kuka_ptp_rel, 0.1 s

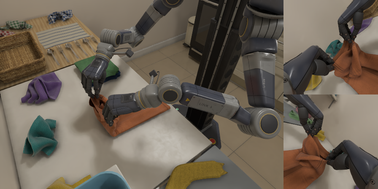R joints 40 41 -64 99 38 -53 1, 579 -63 901, 33 23 -92, 76 51 40, 0, tips 12 41 125, 22 49 125, 4 54 127, -13 47 122, -27 49 109. L joints 45 49 -75 99 40 -46 10, 579 67 901, 34 -23 -91, -76 51 -40, 0, tips 12 -44 123, 22 -50 125, 3 -53 128, -12 -47 121, -28 -49 109. Torso joints 528. Base. Camera 719 457 1415, -40 -58 -71, -82 57 0

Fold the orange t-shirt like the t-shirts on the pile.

R: PTP_REL {A1 -0.14, A2 0.14, A3 0.06, A4 -0.45, A5 0.22, A6 0.19, A7 -0.13}
L: PTP_REL {A1 -0.25, A2 0.12, A3 0.06, A4 -0.45, A5 0.16, A6 0.16, A7 -0.08}
SET_base({forward -26.6, left 0.3, turn_left 0.01})
